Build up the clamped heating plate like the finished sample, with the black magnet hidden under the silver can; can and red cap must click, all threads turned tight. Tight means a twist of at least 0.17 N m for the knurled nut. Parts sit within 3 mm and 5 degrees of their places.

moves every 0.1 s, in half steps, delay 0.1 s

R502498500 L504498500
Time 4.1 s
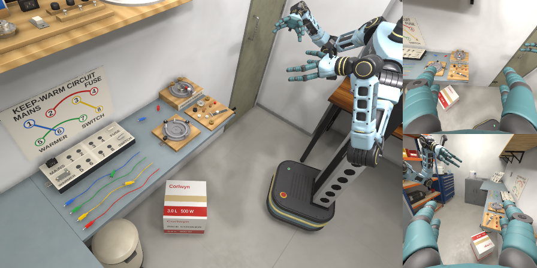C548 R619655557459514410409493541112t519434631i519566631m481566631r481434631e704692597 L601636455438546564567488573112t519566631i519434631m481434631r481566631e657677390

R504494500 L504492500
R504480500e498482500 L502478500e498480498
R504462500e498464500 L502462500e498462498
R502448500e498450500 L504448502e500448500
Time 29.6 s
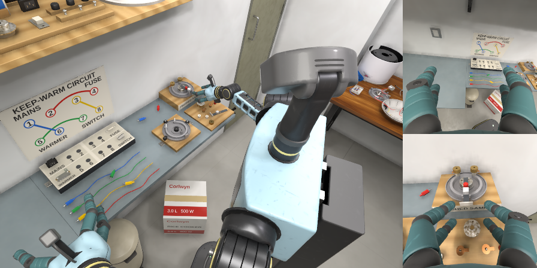C548 R517727515441556557570500572049t519467631i519533631m481533631r481467631e595690422 L448625294438546563566488574112t519566631i519434631m481434631r481566631e504666229

hold
hold
hold
hold
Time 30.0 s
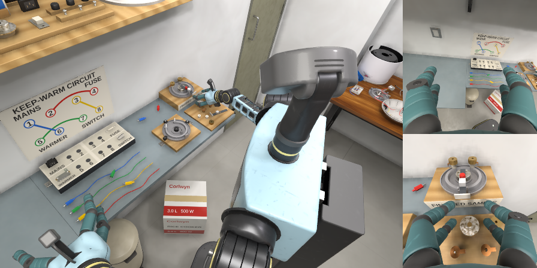C548 R517731515441556558570500572049t519467631i519533631m481533631r481467631e595690422 L448625294438546563566488574112t519566631i519434631m481434631r481566631e504666229

hold
hold
hold
R500498498
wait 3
R502510498
R502520498502498502500
R502528498
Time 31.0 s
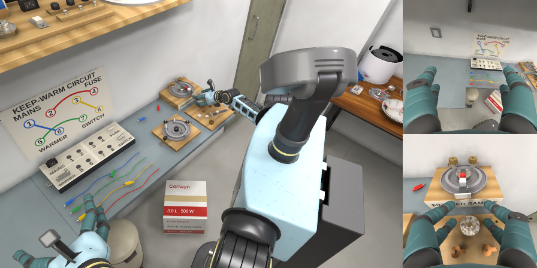C548 R517732515441556558570500572049t519467631i519533631m481533631r481467631e595690422 L448625294438546563566488574112t519566631i519434631m481434631r481566631e504666229

R502526498
R502518498
hold
hold
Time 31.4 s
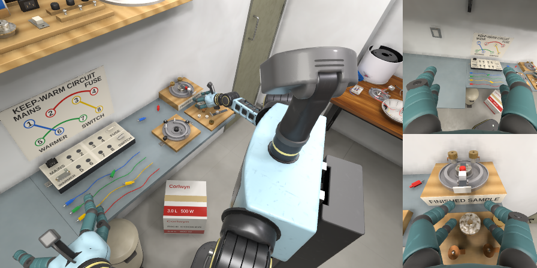C548 R517736515440556557569500572049t519467631i519533631m481533631r481467631e594690422 L448625294438546563566488574112t519566631i519434631m481434631r481566631e504666229

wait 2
Rm500497501r500502501
Rm500494499r500506499
Rm500494499
Rm500494499r500506499
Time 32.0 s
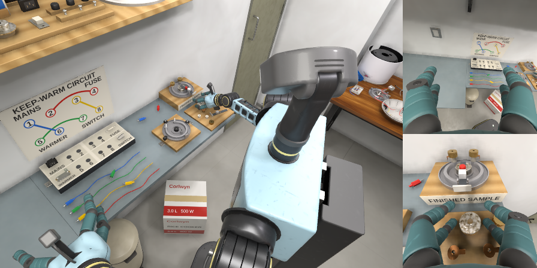C548 R517736514440556557569500572049t519467631i519533631m481530631r481469631e594690422 L448625294438546563566488574112t519566631i519434631m481434631r481566631e504666229

Rm500495499r500505500
Rm500495500r500504500
Rm500495499r500504500
Rr500505499
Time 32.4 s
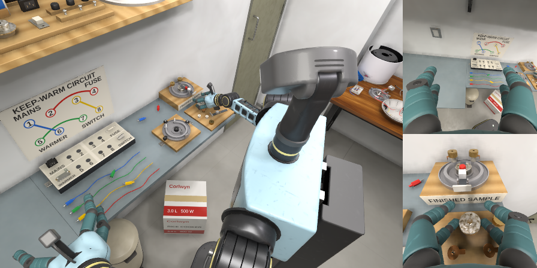C548 R517736514440556557569500572049t519467631i519533631m481527630r481472630e594690422 L448625294438546563566488574112t519566631i519434631m481434631r481566631e504666229

hold
hold
R502490498
R502480498
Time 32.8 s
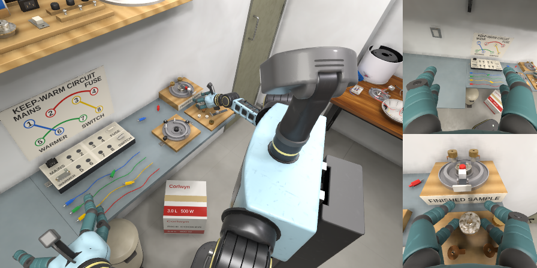C548 R517736514440556557569500572049t519467631i519533631m481527630r481473630e594690422 L448625294438546563566488574112t519566631i519434631m481434631r481566631e504666229

R500454498
R498428498e516494502
R492398485e517494496
R481380465e514500490
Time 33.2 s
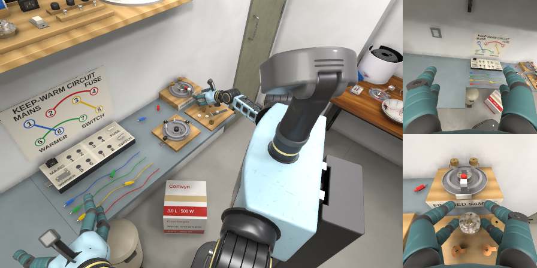C548 R516726514440556557569500572049t519467631i519533631m481527630r481473630e596690422 L448625294438546563566488574112t519566631i519434631m481434631r481566631e504666229

R461386432e500512472
R444406401e488524458
R429434377e474532442
R421460363e464536430
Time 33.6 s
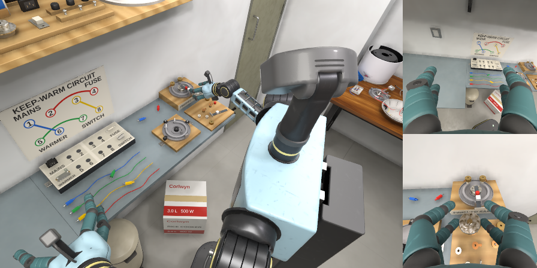C548 R509710501440556557569500572049t519467631i519533631m481527630r481473630e595693416 L448625294438546563566488574112t519566631i519434631m481434631r481566631e504666229

R418486357500500502500e457536421
R418506357e454534412
R421528363e455528409
R429548375e459520409
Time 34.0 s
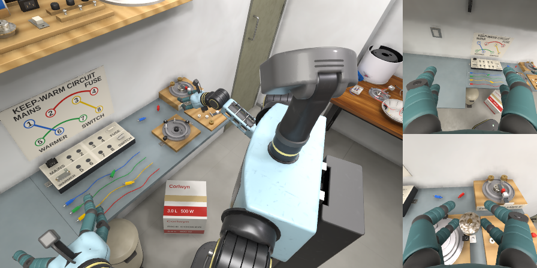C548 R496710478441556558570500572049t519467631i519533631m481527630r481473630e588698403 L448625293438546563566488574112t519566631i519434631m481434631r481566631e504666229

R443568403e469512421
R461582432e481506439
R479580461e489502462
R493570481e497500479
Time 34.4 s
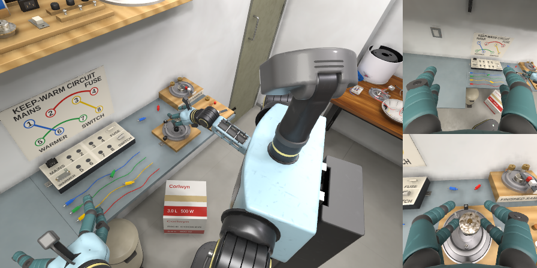C548 R488722465440555558570500572049t519467631i519533631m481527630r481473630e584700391 L448625293438546563566488574112t519566631i519434631m481434631r481566631e504666229

R499546492
R502526498
hold
hold
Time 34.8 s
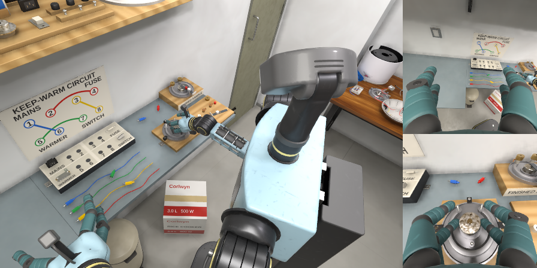C548 R487728464440555558569500572049t519467631i519533631m481527630r481473630e584700390 L448625293438546563566488574112t519566631i519434631m481434631r481566631e504666229

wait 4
R504498503
hold
hold
hold
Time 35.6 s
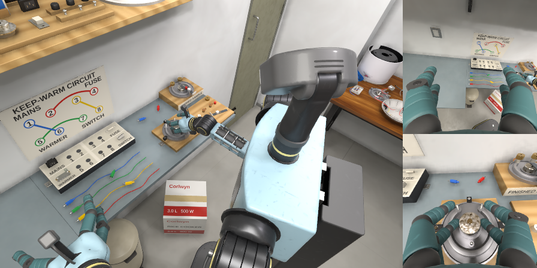C548 R488728465440556557569500572049t519467631i519533631m481527630r481473630e584700391 L448625293438546563566488574112t519566631i519434631m481434631r481566631e504666229

R504500503
R504504503498500502500
R504508503
R504508501
R504508501
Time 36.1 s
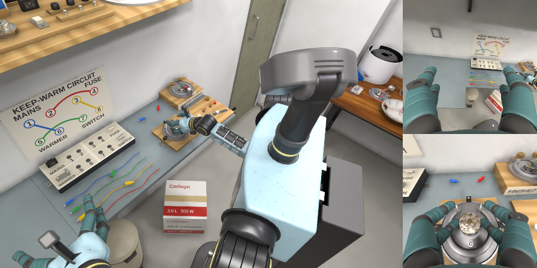C548 R488729465440556557569501572049t519467631i519533631m481527630r481473630e584700391 L448625293438546563566488574112t519566631i519434631m481434631r481566631e504666229

R502508500
R502508500
R502510500
R502512500
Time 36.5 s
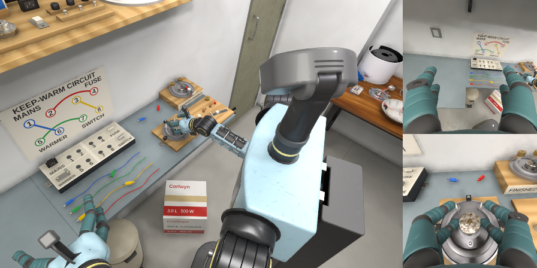C548 R488730465440556557569501572049t519467631i519533631m481527630r481473630e584700391 L448625293438546563566488574112t519566631i519434631m481434631r481566631e504666229

R502512500
R502512500
hold
hold
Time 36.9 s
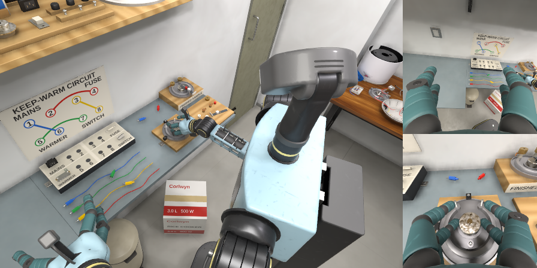C548 R488732465440556557569501572049t519467631i519533631m481527630r481473630e584700390 L448625293438546563566488574112t519566631i519434631m481434631r481566631e504666229

R504502501
hold
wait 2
Rm500505500r500495500
hold
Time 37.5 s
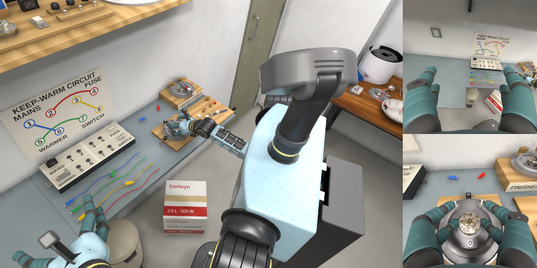C548 R488733465440556557569501572049t519467631i519533631m481527630r481472630e584700390 L448625293438546563566488574112t519566631i519434631m481434631r481566631e504666229

Rm500506500r500494500
Rm500505500r500494500
Rm500503501r500497501
Rm500501501
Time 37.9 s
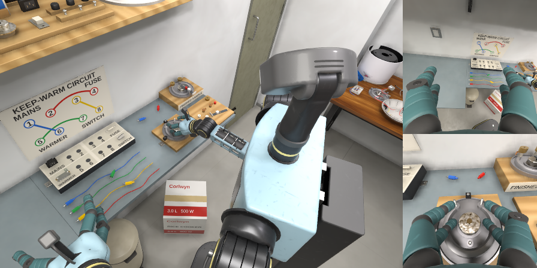C548 R488733465440556557569501572049t519467631i519533631m481533631r481466631e584700390 L448625293438546563566488574112t519566631i519434631m481434631r481566631e504666229

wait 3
R502486500500498500500
R502474498500494500500
R497468490500486500500
R493470481500480500500
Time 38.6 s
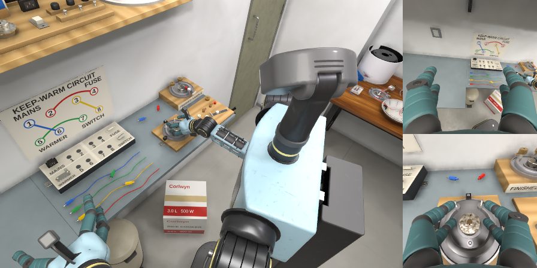C548 R488730464439556556568501573049t519467631i519533631m481533631r481466631e586699392 L448625293438546563566488574112t519566631i519434631m481434631r481566631e504666229

R486480472500476500500
R483490467500476500500
R482498469500478500500
R484502473500482500500
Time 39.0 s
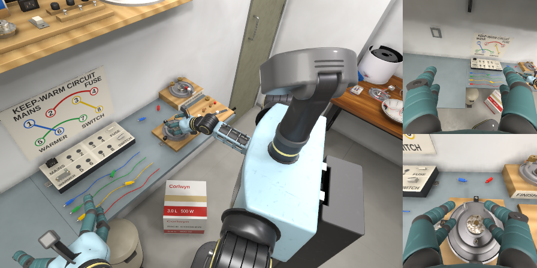C548 R485727460432556548558501581049t519467631i519533631m481533631r481466631e589699396 L448625293438546563566488574112t519566631i519434631m481434631r481566631e504666229

R490506482e511496522
R495510489e506496513
R500512498e505498509
R502516500m500499500e502500502
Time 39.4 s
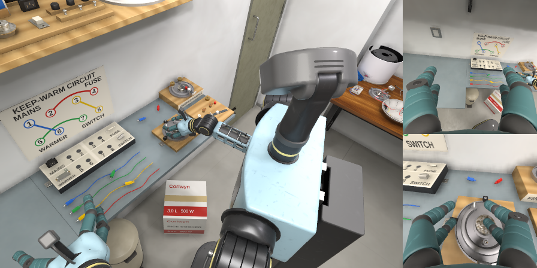C548 R483728457430556544553500585049t519467631i519533631m481534631r481466631e591698399 L448625293438546563566488574112t519566631i519434631m481434631r481566631e504666229

R502520500m500499500
R502526500
R502530500
R502534502494500501500
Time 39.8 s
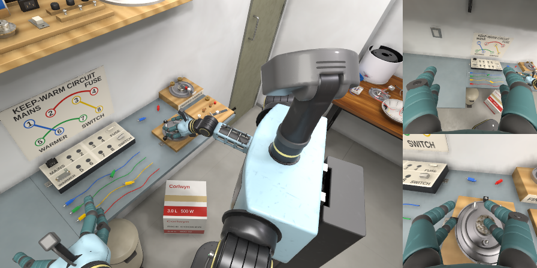C548 R483728457429555545553499585049t519467631i519533631m481534631r481466631e590698399 L448625293438546563566488574112t519566631i519434631m481434631r481566631e504666229

hold
R502532502
Rm500499501
hold
